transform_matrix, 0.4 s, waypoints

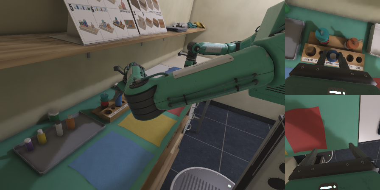R 446 -367 162, 0 0 -100, 0 -100 0, 110. L 713 107 102, 50 0 -87, -1 -100 0, 38. Base. Camera 237 743 546, 39 -79 -48, -86 -49 10
right matrix: 1.000 0.000 -0.002 0.446 0.000 -1.000 0.002 -0.367 -0.002 -0.002 -1.000 0.162; gripper: 0.110
left matrix: 0.867 -0.006 0.498 0.713 -0.004 -1.000 -0.004 0.107 0.498 0.001 -0.867 0.102; gripper: 0.038
base: 0.000 0.000 0.000

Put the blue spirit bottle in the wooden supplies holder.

right matrix: 1.000 0.000 -0.002 0.446 0.000 -1.000 0.001 -0.367 -0.002 -0.001 -1.000 0.162
left matrix: 0.867 -0.006 0.498 0.712 -0.005 -1.000 -0.004 0.107 0.498 0.001 -0.867 0.093; gripper: 0.033
